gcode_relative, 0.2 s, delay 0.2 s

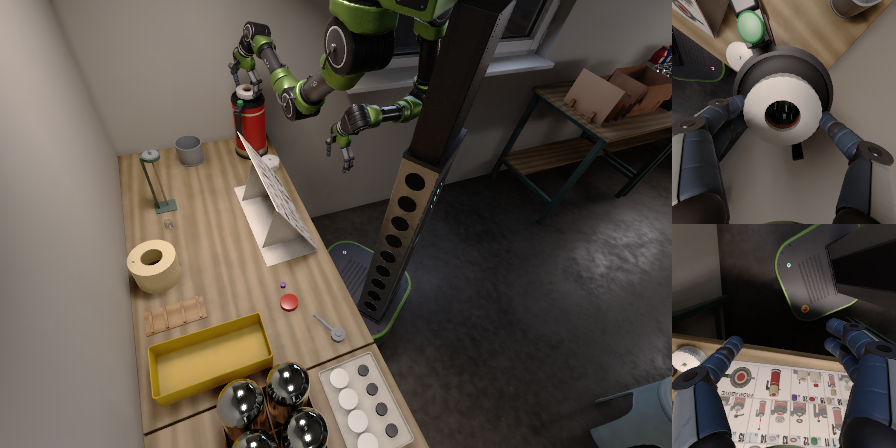R 224 -45 169, 0 0 -100, -94 33 0, 92, tips 0 -55 146, 12 54 147, -12 54 147. L 672 -58 299, -1 1 -100, 100 -3 -1, 77, tips 0 47 145, 12 -48 147, -12 -48 147. Base. Camera -265 960 1041, 27 -61 -74, -85 -51 11

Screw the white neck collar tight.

T1 G91 G1 X0.0 Y0.0 Z0.0 A0.0 B0.0 C0.0 S91.9
T2 G91 G1 X-0.5 Y-0.5 Z-0.1 A-0.1 B0.2 C-0.3 S62.2
